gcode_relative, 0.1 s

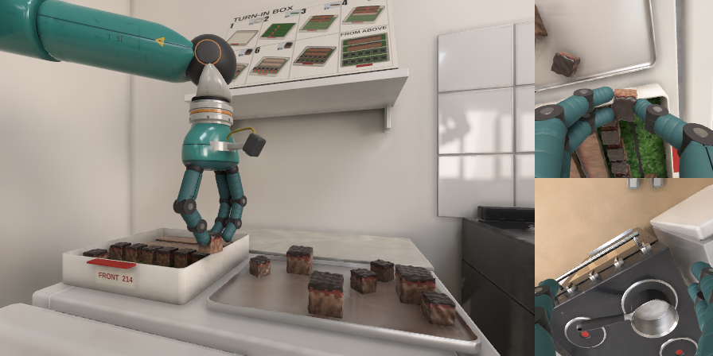R 389 -204 1169, 0 0 -100, 0 100 0, 126, tips 0 -75 146, 12 74 147, -12 74 147. L 362 382 932, 1 0 -100, -97 -24 -1, 18, tips 0 17 145, 12 -18 146, -12 -17 146. Base. Head 46 0. Camera 162 65 1007, 70 72 0, 72 -70 0

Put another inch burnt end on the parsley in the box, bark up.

T2 G91 G1 X-16.1 Y24.5 Z0.6 A-0.1 B0.2 C2.2 S3.1
